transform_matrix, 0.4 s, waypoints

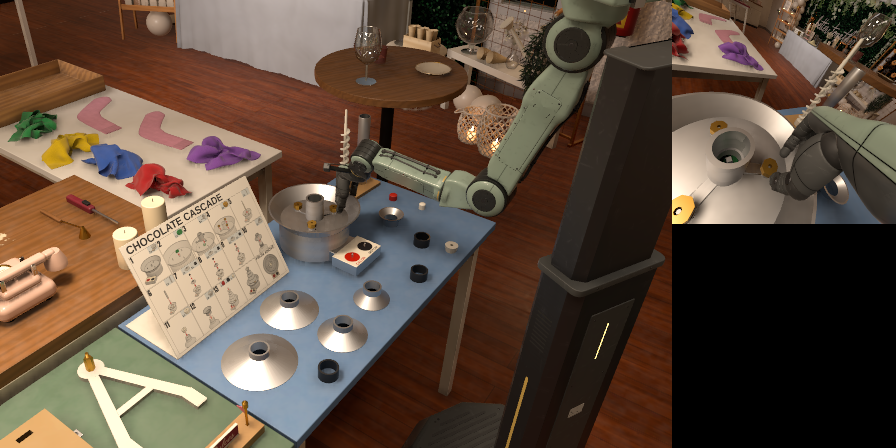R 608 235 121, 7 16 -99, 91 -41 0, 16, tips 19 31 149, 20 79 150, 8 52 89, -13 48 80. Base. Camera -770 996 1113, 73 -40 -56, -46 -89 3
matrix: 0.400 0.914 0.068 0.608 0.900 -0.406 0.157 0.235 0.171 -0.002 -0.985 0.121; gripper: 0.016; thumb: 0.019 0.031 0.149; index: 0.020 0.079 0.150; middle: 0.008 0.052 0.089; ring: -0.013 0.048 0.080
base: 0.000 0.000 0.000

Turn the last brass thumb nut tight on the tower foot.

matrix: 0.401 0.913 0.070 0.621 0.900 -0.407 0.155 0.260 0.170 0.001 -0.985 0.121; thumb: 0.021 0.033 0.148; index: 0.020 0.081 0.150; ring: -0.013 0.049 0.079
